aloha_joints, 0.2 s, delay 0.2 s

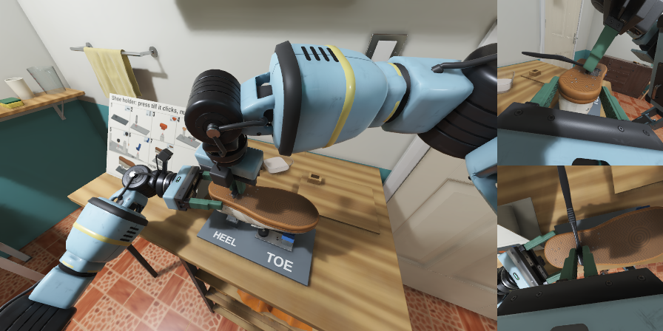R joints 140 11 -96 99 -87 90 114, 492 -5 178, 25 -10 -96, -46 -89 -3, 12. L joints 70 22 -31 86 -59 76 -70, 516 33 140, -22 -97 -1, -97 22 -2, 76. Torso joints 354. Base. Camera 217 -7 466, 77 -7 -64, -8 -100 0
[1.224, 0.379, -0.534, 1.501, -1.028, 1.322, -1.220, 0.69, 2.445, 0.200, -1.670, 1.724, -1.512, 1.573, 1.986, 0.11, 0.354, 0.000, 0.000, 0.000]

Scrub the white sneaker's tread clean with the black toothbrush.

[1.225, 0.378, -0.534, 1.501, -1.029, 1.320, -1.216, 0.60, 2.460, 0.191, -1.677, 1.748, -1.494, 1.563, 2.018, 0.00, 0.354, 0.000, 0.000, 0.000]
